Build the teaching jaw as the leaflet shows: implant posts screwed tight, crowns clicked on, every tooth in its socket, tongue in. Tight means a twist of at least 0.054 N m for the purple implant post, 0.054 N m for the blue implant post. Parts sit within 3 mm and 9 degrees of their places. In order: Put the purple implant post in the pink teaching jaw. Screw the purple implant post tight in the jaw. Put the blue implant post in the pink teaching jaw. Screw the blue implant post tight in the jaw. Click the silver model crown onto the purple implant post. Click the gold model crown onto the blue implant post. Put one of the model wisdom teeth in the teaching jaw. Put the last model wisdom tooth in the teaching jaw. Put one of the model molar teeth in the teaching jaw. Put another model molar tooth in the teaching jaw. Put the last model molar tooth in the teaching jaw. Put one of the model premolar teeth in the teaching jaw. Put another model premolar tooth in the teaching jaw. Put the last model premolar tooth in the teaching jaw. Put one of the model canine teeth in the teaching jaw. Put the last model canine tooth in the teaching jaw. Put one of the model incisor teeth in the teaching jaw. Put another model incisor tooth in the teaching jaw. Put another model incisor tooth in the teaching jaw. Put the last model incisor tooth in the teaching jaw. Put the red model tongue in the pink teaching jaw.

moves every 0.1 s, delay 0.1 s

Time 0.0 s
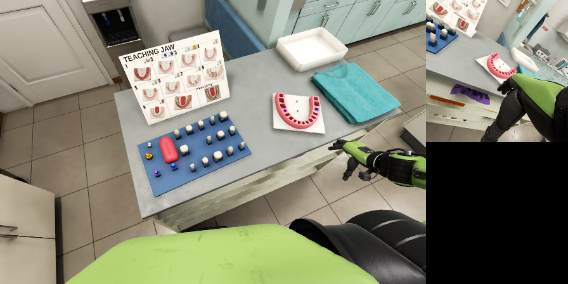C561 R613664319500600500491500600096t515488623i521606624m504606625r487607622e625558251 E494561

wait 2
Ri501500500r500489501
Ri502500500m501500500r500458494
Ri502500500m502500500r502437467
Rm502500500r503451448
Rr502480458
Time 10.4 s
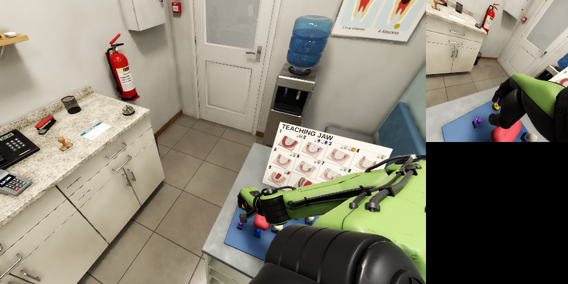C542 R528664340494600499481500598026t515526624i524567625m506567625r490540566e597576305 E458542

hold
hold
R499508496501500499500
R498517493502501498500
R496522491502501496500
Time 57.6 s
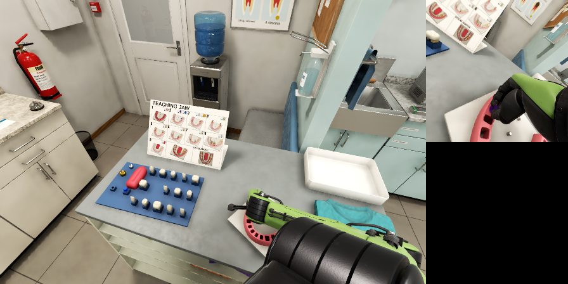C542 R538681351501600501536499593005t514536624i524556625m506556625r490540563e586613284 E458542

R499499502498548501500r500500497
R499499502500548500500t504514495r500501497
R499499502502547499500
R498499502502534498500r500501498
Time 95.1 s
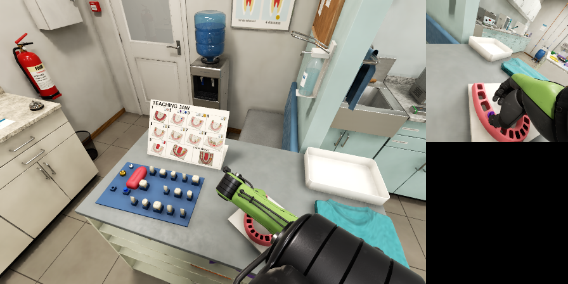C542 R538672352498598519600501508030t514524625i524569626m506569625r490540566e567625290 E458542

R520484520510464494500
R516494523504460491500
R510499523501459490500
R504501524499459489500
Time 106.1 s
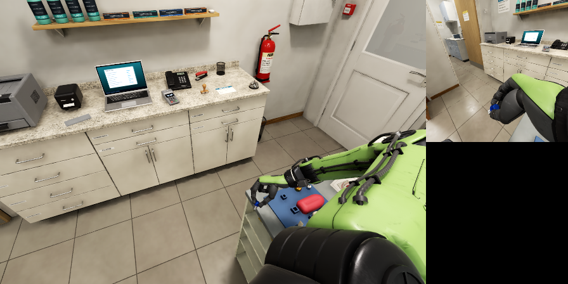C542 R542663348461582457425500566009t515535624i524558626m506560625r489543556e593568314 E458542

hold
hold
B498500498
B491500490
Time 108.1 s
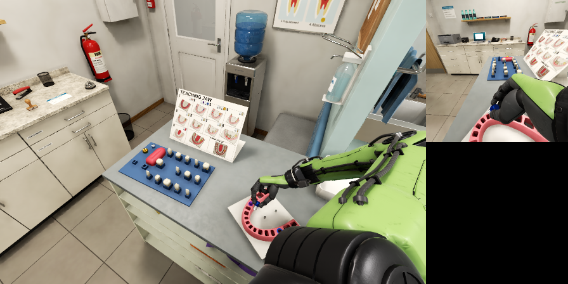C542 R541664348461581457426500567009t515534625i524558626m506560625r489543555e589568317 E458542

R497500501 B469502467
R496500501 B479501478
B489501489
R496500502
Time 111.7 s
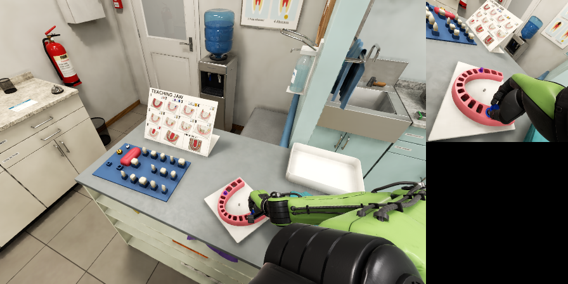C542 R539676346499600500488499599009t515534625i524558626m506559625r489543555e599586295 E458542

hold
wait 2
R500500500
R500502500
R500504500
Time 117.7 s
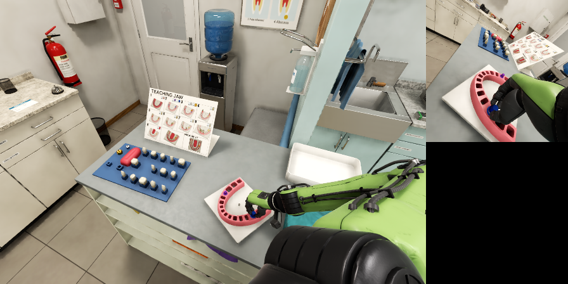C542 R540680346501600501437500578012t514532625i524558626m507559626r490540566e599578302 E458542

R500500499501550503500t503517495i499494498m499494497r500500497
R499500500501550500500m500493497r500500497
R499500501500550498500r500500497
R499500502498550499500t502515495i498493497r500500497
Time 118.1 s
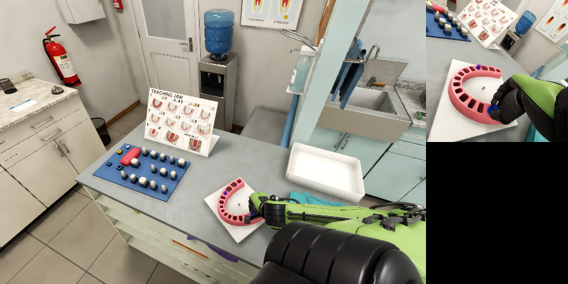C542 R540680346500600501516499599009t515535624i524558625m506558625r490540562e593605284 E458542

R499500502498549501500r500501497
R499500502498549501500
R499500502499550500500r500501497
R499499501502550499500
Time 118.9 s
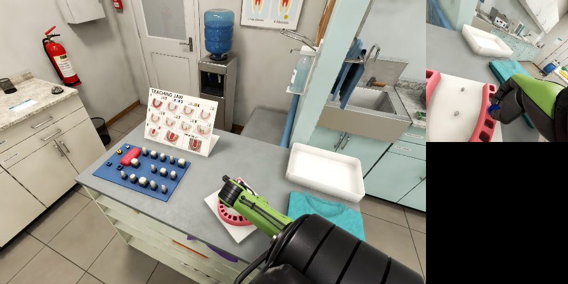C542 R539680346500600504599499514009t514536624i524559625m506559625r490542556e565627287 E458542

hold
R500500501500499500500t501507498i499496499m500497499
R499501502t500500499i500500501m500499500
R499501502499498500500t500498500i500501500m500502500
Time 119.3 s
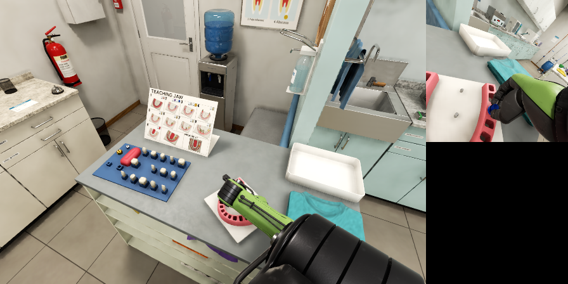C542 R539680346500600504599499513009t514535624i524560625m506559625r490542556e564628288 E458542

R500501502499495500500t500497500i500503499m500503500
R501501502497478501500t500496500i500504499m500504500
R501501502495460501500t500494500i500506500m500506501r500499502
R501500500497451501500t501495500i500503500m500507501r500499505
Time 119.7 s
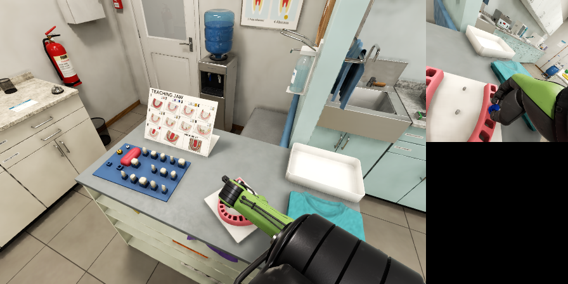C542 R539680346500600501596500527015t514532624i524563625m506561624r490542556e568626287 E458542

R501501499500449501500t501497500m500504500r500498506
R500500499502449500500m500501500r500499506
R499500499502449499500m500499500r500499505
R500500499503449500500
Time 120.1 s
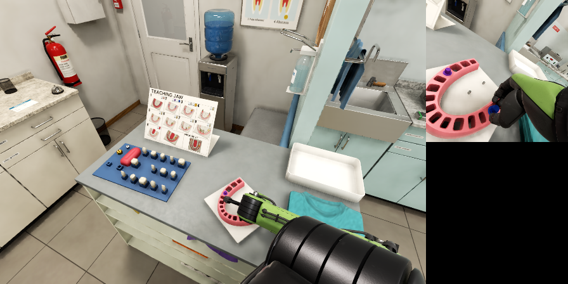C542 R539680347500600500544500590024t515528624i524566625m506567625r490540563e589610283 E458542

R501500499501449502500r500500502
R501500499499449501500
R500500500499450499500
R499501500501450497500
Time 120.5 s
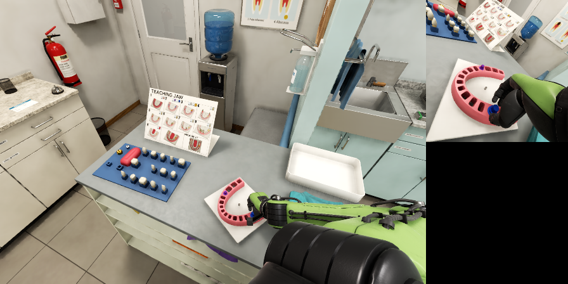C542 R539680346500600501469499595024t515527624i524566625m506566625r490540566e599585296 E458542

R499500500503453497500
R501499499503471498500
R501499499501490500500
hold
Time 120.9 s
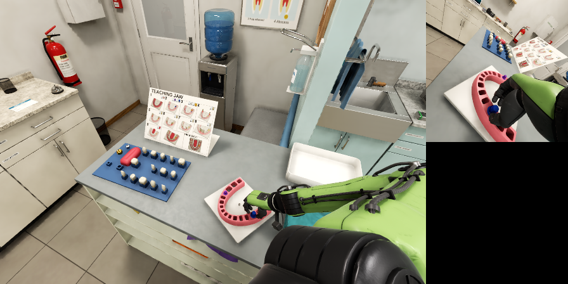C542 R540680346502600505425498566024t515527624i524566625m506566625r490540566e599578302 E458542

hold
R500500500499501500500t500504500i500497500m500496500
Ri500496500m500495500
R500500500499502500500t500504500m500495500
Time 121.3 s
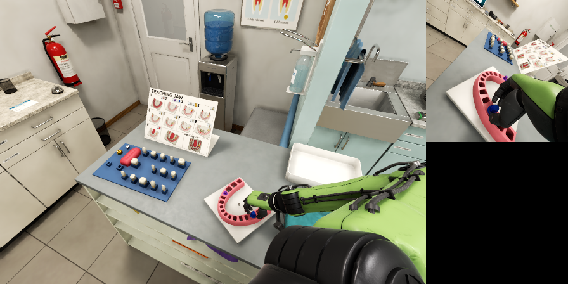C542 R540680346502600504425498566020t515529624i524564625m506564625r490540566e599577303 E458542

R500500500499502500500t500504500i500496500m500495500
R500500500499502501500i500496500m500495500
R500501500498507501500t500504500i500496500m500498500
R499501500498523501500t500499500i500495500m500500499
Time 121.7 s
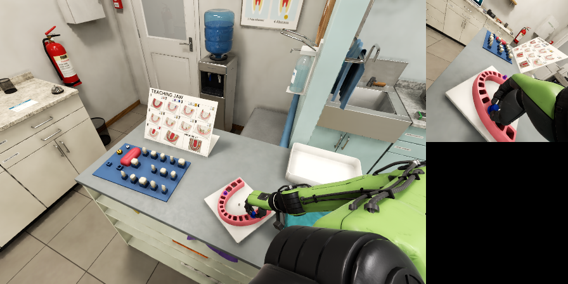C542 R540680346501600503426499567012t515533624i524560625m506560626r490540566e599577303 E458542

R500500500498540501500t500504498i499499499m500497498
R501499499499548502500t502511497i499498499m500495498r500500497
R501500499501549502500t502515495i498496498m500492497
R499501499501549500500r500500497
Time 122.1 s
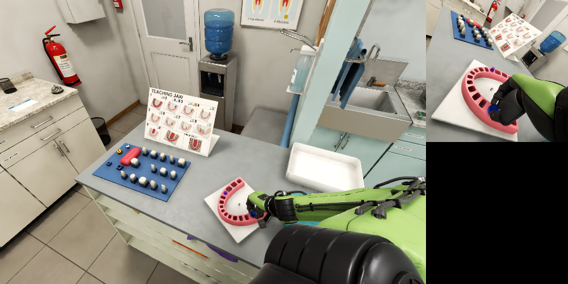C542 R540680346499600500478500597010t515534624i524559625m506560625r490540564e599591291 E458542

R499501500499549499500t501512496i499494498r500500497
R499500501498549499500
R499500501497549500500r500500497
R499500501498550500500r500501497
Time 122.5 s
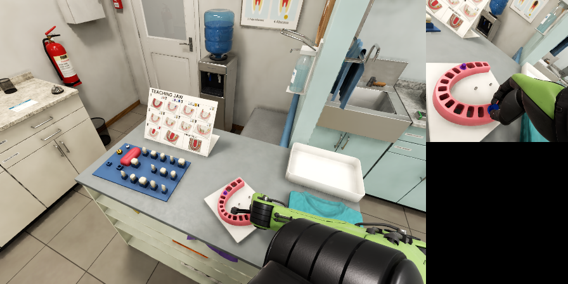C542 R540680346500600500541500591010t516535624i524559625m506560625r490540561e589610283 E458542

R499500501499549500500
R499500500502549500500r500501498
R499500500504546499500
R499500500504529499500r500501498
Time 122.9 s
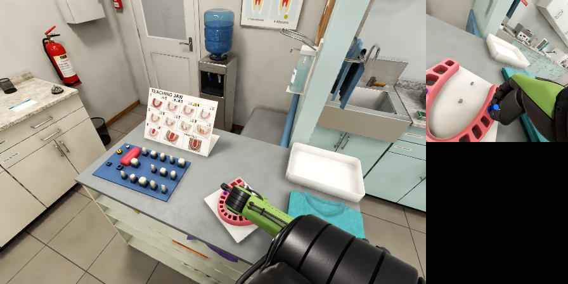C542 R539680346499600500592501539010t515534624i524559625m506560626r490541558e570625285 E458542

hold
R500500500500501500500
hold
Rt501508498i499496499m500493498r500501499
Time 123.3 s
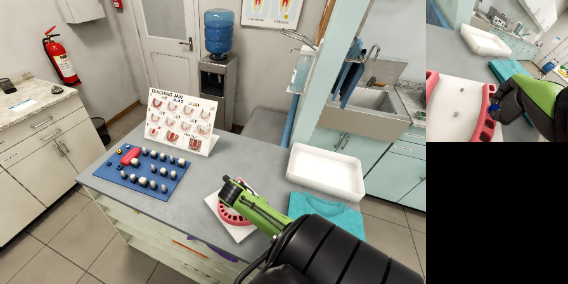C542 R539680346501600503599499515010t515535624i524559625m506560626r490542556e565627287 E458542

Rt500506498i499497499m500495498r500501500
R499499501t500502499i500499499m500498499
R499499501500499500500t500499500i500501500m500501500r500499501
R499499501500498500500t500498500i500502500m500502500r500499500
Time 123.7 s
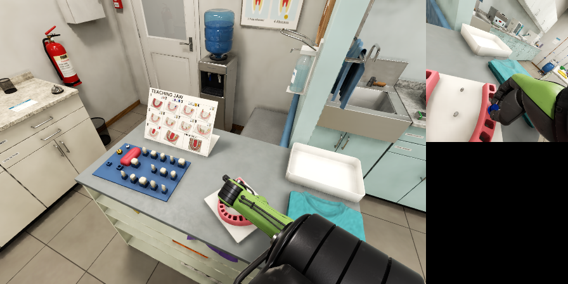C542 R539680346501600503599499515012t515533624i524560625m506560626r490543556e565627288 E458542

R499499500500495501500t500497500i500503500m500504500
R500499500497478501500t500496500i500504500m500505500
R501500500495459501500i500504500m500505499r500499504
R502500500498450501500t500497500m500502499r500499505
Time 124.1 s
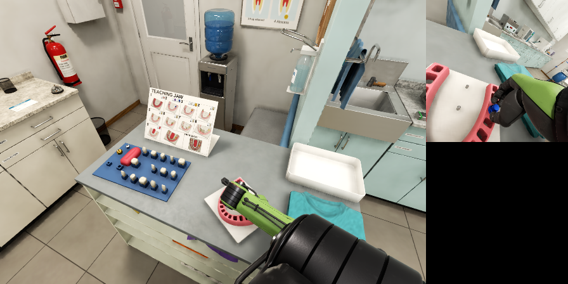C542 R539680346499600499589501546021t515529624i524564625m506566626r490542557e572624285 E458542

R501500499501449501500i499502500r500500506
R500500499501449500500r500499506
R499501499502449499500
R500501499502448500500r500499503
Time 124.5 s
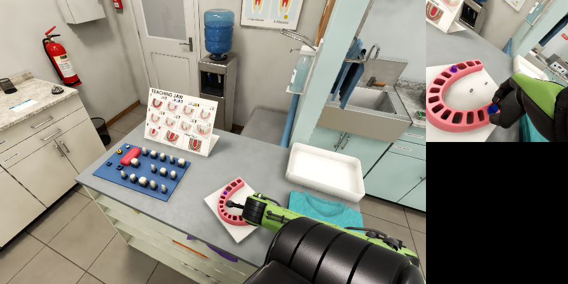C542 R540680346501600500532499595023t515528624i523566625m506566625r490540565e591608283 E458542

R500500499501448502500
R500499500499449501500
R500500500499449498500
R499500500501448497500
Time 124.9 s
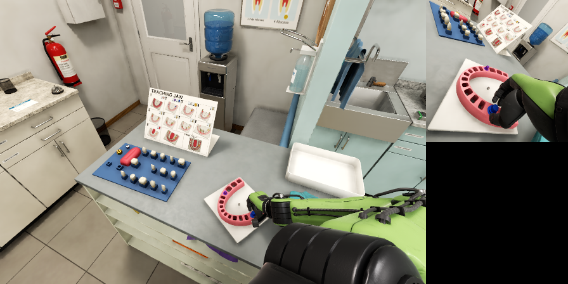C542 R539680346501600501457500590024t515528624i523566625m506566625r490540566e599583297 E458542

R499499499504452497500
R500499499504471499500
R501499499502490500500
hold
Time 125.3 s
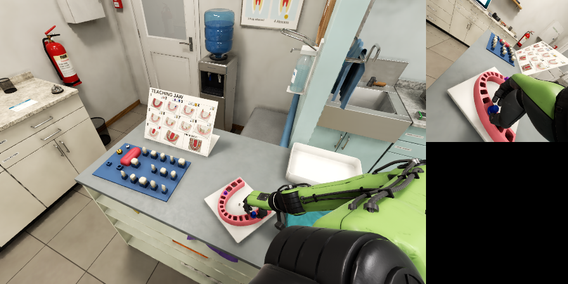C542 R540680346502600506421498561024t515528624i523566625m506566625r490540566e599577303 E458542

hold
R500501501500501500500t500503500i500497500m500497500
R500502501500502500500i500496500m500496500
Rt500503500i500496500m500496500
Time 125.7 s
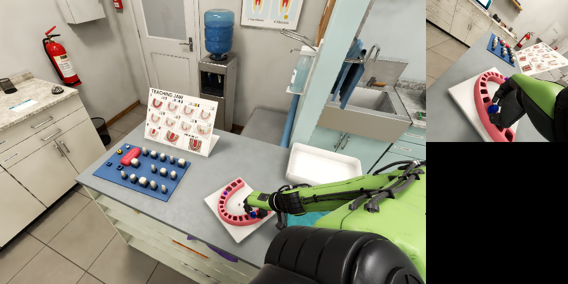C542 R540680346502600506422498562019t515530624i523564625m506564625r490540566e599577302 E458542

R500500499500502500500t500503500i500496500m500496500
R500499500500503500500i500496500m500496500
R499500500499507501500t500503500i500495500m500496500
R499501501496523502500t500503501i500501500m500501500
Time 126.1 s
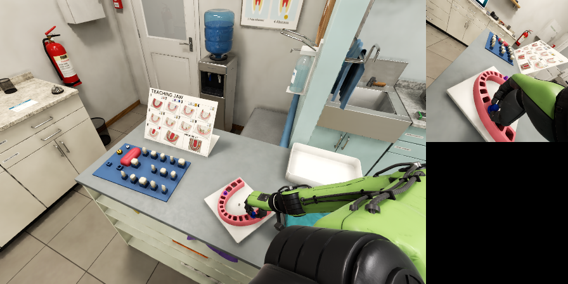C542 R540680346502600505425498567012t515532624i524560626m506560625r490540566e599579301 E458542

R500500500495540503500t500499500i500499500m500499500
R501500500497549503500t501505498i500497499m500497499r500500499
R500500500500551502500t501510497i499493498m500494498r500500497
R499501499501550500500t502513496i499492497m499493497
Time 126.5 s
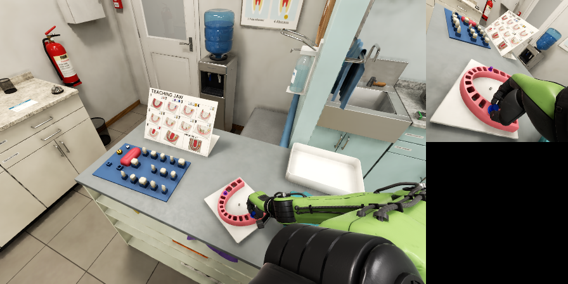C542 R540681346499600501483499599011t515534624i524559625m507560625r490540565e599591291 E458542

R499501500499550499500r500500497
R499500501498551500500r500500497
R499500501498551500500m500493497
R499500501498550500500r500500497
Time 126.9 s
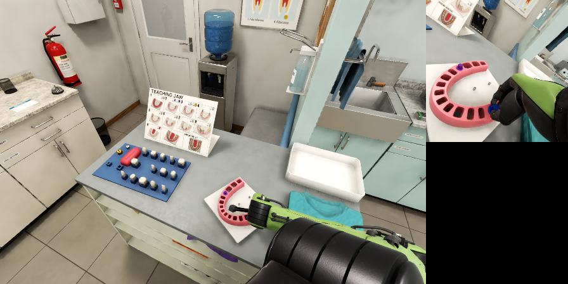C542 R539681346499600499556501583010t515534624i524558625m506560625r490540561e585615282 E458542

R499500501498550499500i498494498
R499500500501550499500r500501497
R499500500505547499500
R499500500504530499500
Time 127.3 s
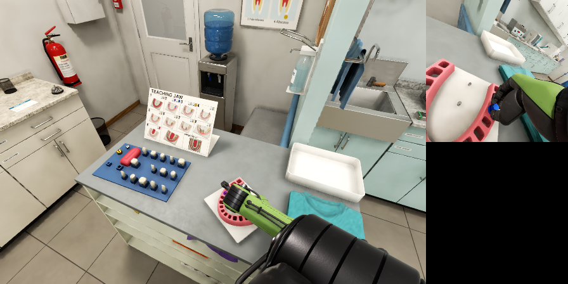C542 R539681346499600502597500523010t515535624i524559625m506560625r490541557e567627286 E458542

Rt502510497r500501499
hold
hold
R500500501500499500500t501505499i499496499m500496499
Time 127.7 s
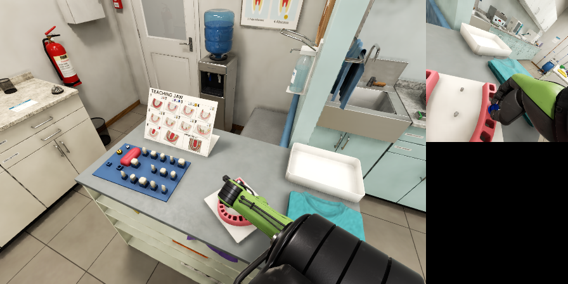C542 R539681346500600503599499514010t515535624i524559625m506560625r490542557e564628287 E458542

Rt500501500i500501500m500501500
R500499500500498500500t500499500i500502500m500502500
R500499500499495500500t500498500i500503500m500503500
R501500501497477501500t500496500i500503500m500504500
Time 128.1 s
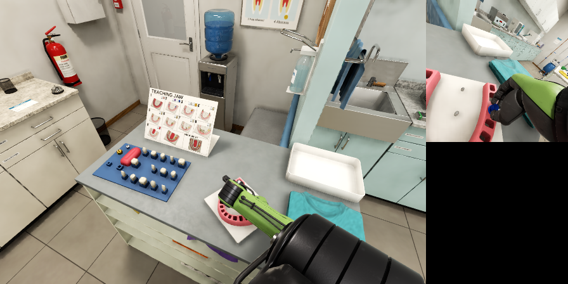C542 R539681346500600503598499518014t514533624i524561626m506562626r490542557e566627287 E458542

R501500501496458501500t500496500i500504500m500504500
R501500499498449501500i500504500m500503500r500499504
R500500498500448500500r500499505
R499500499502447499500t501499500r500499506
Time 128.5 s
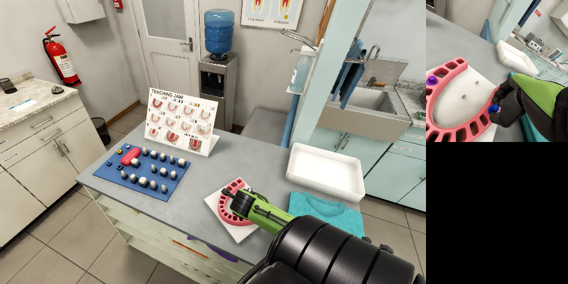C542 R540681346499600499571502570022t514529624i524566626m506566626r490541559e577621283 E458542

R499501499502447499500r500499505
R500501499502447500500r500499504
R500500499501447502500
R500499499499447501500t500499501
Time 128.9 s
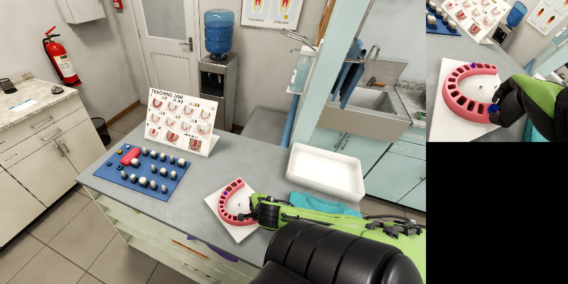C542 R540681346501600501500499600023t515529624i524566626m506566626r490540565e595602285 E458542

R500500500499447499500
R499500500503448496500t500499500
R499500499507452495500
R500499499506470497500
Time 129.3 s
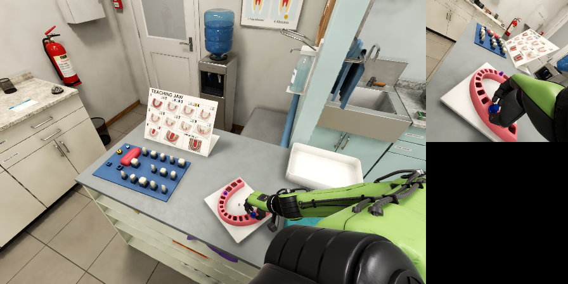C542 R540681346503600505430499571024t515528625i524566626m506566626r490540566e599581299 E458542

R501499499502489499500
hold
hold
R499500501500501500500t500504500i500495500m500495500
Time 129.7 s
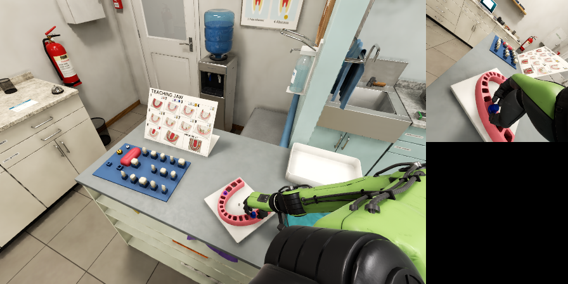C542 R540680346503600509418498557024t515527624i524566626m506566626r490540566e599578302 E458542

Rt500505500i500494500m500494500
R500500500500502500500i499494500m500494500
Rt500504500i499494500m500494500
R500500500499503500500t500504500i500494500m500497500
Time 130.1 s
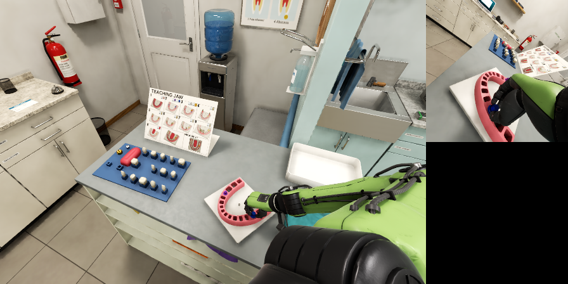C542 R540681346503600509419497559014t515532624i524560626m506560626r490540566e599578302 E458542

R500501500498507501500t500504500i500499499m500500499
R500501501495524503500t500503499i499497499m500496498
R501500501493542505500t501508497i499495498m500494497r500501498
R501500500496550505500t502513496i499492498m500491497r500500497
